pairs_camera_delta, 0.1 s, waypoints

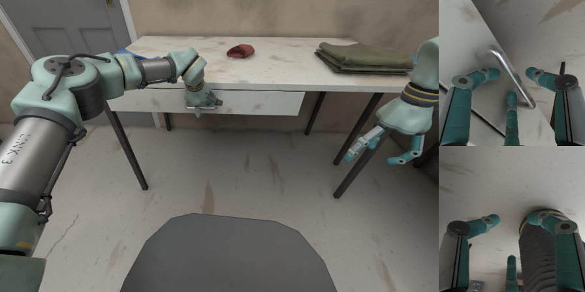R 407 17 484, 0 74 67, -30 64 -71, 81, tips 0 -30 146, 31 17 146, -70 40 147. L -73 -157 738, 3 26 97, -4 97 -26, 46, tips 0 31 147, 27 -15 146, -27 -15 146. Base. Head 6 42. Camera 1071, 0 -74 -67

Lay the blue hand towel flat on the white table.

R: position x=-1 y=+0 z=-1 grip=-1 thumb thumb_x=+0 thumb_y=+0 thumb_z=+0 index index_x=+0 index_y=+0 index_z=+0 middle middle_x=+0 middle_y=+0 middle_z=+0 | L: position x=-1 y=-1 z=+0 rotation rx=-0.1 ry=-0.2 rz=-0.5 grip=+1 thumb thumb_x=+0 thumb_y=+0 thumb_z=+0 index index_x=-1 index_y=+0 index_z=+0 middle middle_x=+0 middle_y=+0 middle_z=+0 | base forward=+0 left=-1 turn_left=+0.0
